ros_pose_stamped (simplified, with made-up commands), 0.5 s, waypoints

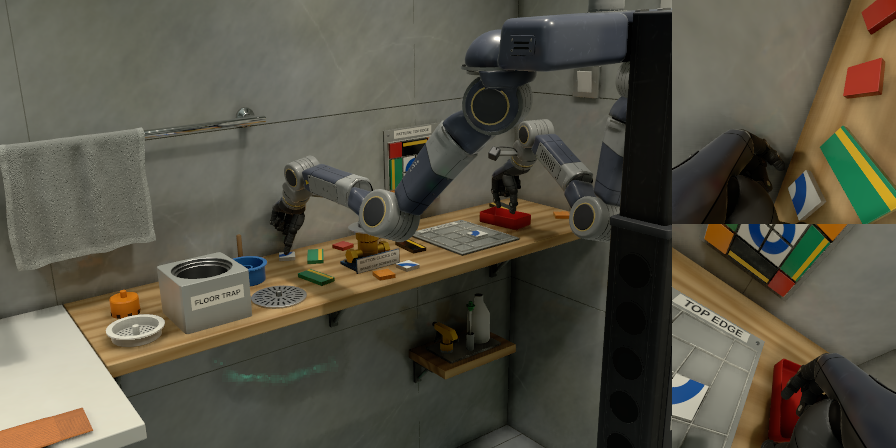R 482 -223 892, -1 -4 -100, 98 -20 0, 30, tips 15 15 125, 15 78 125, 6 43 73, -10 40 63, -21 39 56. L 672 333 857, 14 27 -95, -88 48 0, 40, tips 15 -9 125, 15 -85 125, 6 -44 74, -10 -40 66, -22 -39 60. Base. Camera -811 1107 1400, 81 -50 -29, -54 -84 -5
right_pose: {position: {x: 0.4822, y: -0.2233, z: 0.8917}, orientation: {x: 0.775, y: 0.632, z: -0.018, w: 0.013}}
right_gripper: {position: 0.0304}
right_thumb: {thumb_x: 0.0146, thumb_y: 0.0152, thumb_z: 0.1246}
right_index: {index_x: 0.0147, index_y: 0.0776, index_z: 0.1252}
right_middle: {middle_x: 0.0062, middle_y: 0.0435, middle_z: 0.0725}
right_ring: {ring_x: -0.0102, ring_y: 0.0404, ring_z: 0.0631}
right_little: {little_x: -0.0214, little_y: 0.0386, little_z: 0.0561}
left_pose: {position: {x: 0.6722, y: 0.3332, z: 0.8568}, orientation: {x: -0.506, y: 0.849, z: 0.081, w: 0.132}}
left_gripper: {position: 0.0398}
left_thumb: {thumb_x: 0.0152, thumb_y: -0.0094, thumb_z: 0.1247}
left_index: {index_x: 0.0147, index_y: -0.0847, index_z: 0.1254}
left_middle: {middle_x: 0.0061, middle_y: -0.0437, middle_z: 0.0742}
left_ring: {ring_x: -0.0100, ring_y: -0.0404, ring_z: 0.0662}
left_little: {little_x: -0.0215, little_y: -0.0393, little_z: 0.0597}
base: {forward: 0.0000, left: 0.0000, turn_left: 0.000}

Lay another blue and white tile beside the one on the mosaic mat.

right_pose: {position: {x: 0.4801, y: -0.4167, z: 0.8721}, orientation: {x: 0.893, y: 0.442, z: -0.070, w: 0.037}}
right_thumb: {thumb_x: 0.0148, thumb_y: 0.0156, thumb_z: 0.1247}
right_index: {index_x: 0.0147, index_y: 0.0769, index_z: 0.1252}
right_middle: {middle_x: 0.0062, middle_y: 0.0432, middle_z: 0.0736}
right_ring: {ring_x: -0.0102, ring_y: 0.0404, ring_z: 0.0651}
right_little: {little_x: -0.0213, little_y: 0.0383, little_z: 0.0587}
left_pose: {position: {x: 0.6722, y: 0.3330, z: 0.8569}, orientation: {x: -0.506, y: 0.849, z: 0.081, w: 0.131}}
left_gripper: {position: 0.0396}
left_thumb: {thumb_x: 0.0152, thumb_y: -0.0093, thumb_z: 0.1247}
left_index: {index_x: 0.0147, index_y: -0.0849, index_z: 0.1254}
left_middle: {middle_x: 0.0061, middle_y: -0.0437, middle_z: 0.0746}
left_ring: {ring_x: -0.0101, ring_y: -0.0404, ring_z: 0.0663}
left_little: {little_x: -0.0207, little_y: -0.0396, little_z: 0.0598}
base: {forward: -0.0002, left: -0.0002, turn_left: 0.000}
